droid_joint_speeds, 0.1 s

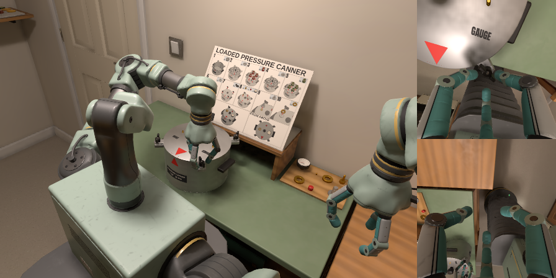R joints 157 65 -114 115 -109 148 13, 294 -353 328, 0 0 -100, -93 36 0, 59, tips 0 -38 146, 32 19 146, -32 19 146. L joints 114 35 -89 124 -102 111 16, 363 122 185, 0 0 -100, 79 -62 0, 37, tips 0 25 147, 23 -13 147, -23 -14 146. Torso joints 314. Base. Camera -167 -366 771, 62 53 -57, 67 -74 4

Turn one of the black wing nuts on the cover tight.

[0.00, 0.00, 0.00, 0.00, 0.00, 0.00, 0.00, 0.58, 0.000, 0.000, 0.000, 0.000, 0.000, 0.000, 0.000, 0.000, 0.000, 0.00, 0.03, -0.08, 0.06, -0.01, -0.09, -0.70, 0.82, 0.000, -0.050, -0.025, -0.058, 0.033, -0.030, 0.058, 0.037, -0.030, 0.000, 0.000, 0.000, 0.00]
